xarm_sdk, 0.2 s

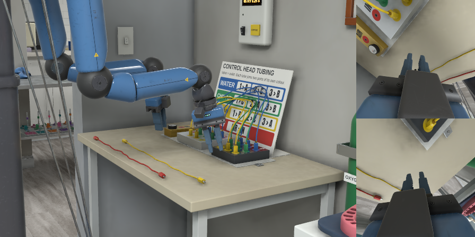R 466 -269 79, 21 -12 -97, 79 -57 24, 20. L 465 88 79, 20 12 -97, -79 -57 -24, 20. Base. Camera -380 -1514 466, 49 85 -20, 87 -50 1
right.set_servo_cartesian([466.2, -269.5, 78.9, 166.4, -1.5, 54.4])
right.set_gripper_position(182)
left.set_servo_cartesian([464.6, 88.2, 79.2, -166.3, -1.1, -54.7])
left.set_gripper_position(184)
base.move(0.0, 0.0, 0.0)

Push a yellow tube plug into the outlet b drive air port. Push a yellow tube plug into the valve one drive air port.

right.set_servo_cartesian([450.6, -275.0, 78.5, 166.4, 6.6, 58.9])
left.set_servo_cartesian([449.2, 98.7, 78.8, -166.3, 6.7, -58.7])
base.move(0.1, 0.0, 0.0)
